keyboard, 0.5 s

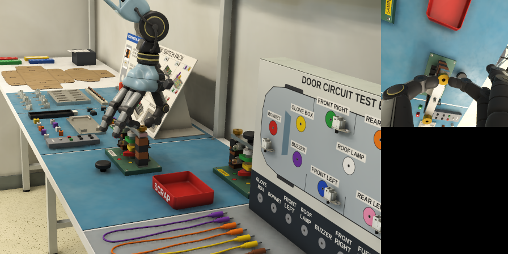R -119 434 1455, -7 100 -6, -75 -10 -66, 18, tips 0 -24 158, 30 103 172, 0 18 160, -30 104 172. Base. Camera 564, 1 28 96, 100 -4 0

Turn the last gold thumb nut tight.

> d1 f1 q5 z2 thumb 0 -12 5 index 0 3 -2 middle 0 19 10 ring 0 2 -2
